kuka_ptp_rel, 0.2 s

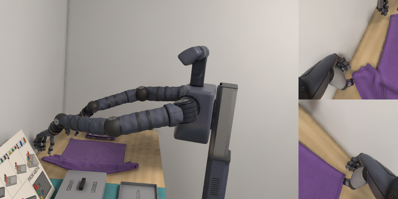R joints 84 8 -107 44 62 -41 39, 772 -88 852, 13 -17 -98, 96 25 9, 29, tips 15 25 124, 21 69 125, 4 69 125, -12 69 122, -28 72 109. L joints 73 28 -77 49 75 -43 -3, 761 232 857, 8 2 -100, -92 38 -6, 31, tips 15 -24 125, 21 -69 125, 4 -70 125, -12 -71 122, -28 -73 109. Torso joints 668. Base. Camera -99 1748 1536, 21 -95 -21, -97 -24 9

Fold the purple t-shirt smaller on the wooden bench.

R: PTP_REL {A1 -0.34, A2 0.01, A3 -0.01, A4 -0.20, A5 -0.20, A6 0.29, A7 0.04}
L: PTP_REL {A1 -0.36, A2 -0.33, A3 0.09, A4 -0.61, A5 0.05, A6 0.39, A7 -0.40}
